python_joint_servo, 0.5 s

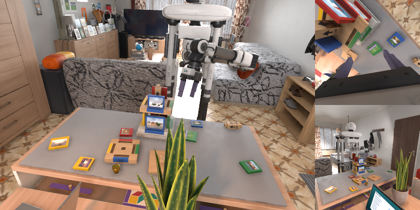R joints -63 92 72 120 87 89 68, 701 -10 207, 26 -15 -95, -77 57 -30, 90. Torso joints 677. Base. Camera 1534 -21 568, -88 -13 -46, -17 99 3
arm.servo_j([-1.093, 1.614, 1.255, 2.093, 1.518, 1.552, 1.185])
arm.gripper.move(0.090)
torso.move(0.677)
base.move(0.000, 0.000, 0.000)

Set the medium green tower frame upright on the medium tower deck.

arm.servo_j([-1.002, 1.507, 1.437, 1.726, 1.472, 1.594, 0.997])
torso.move(0.678)
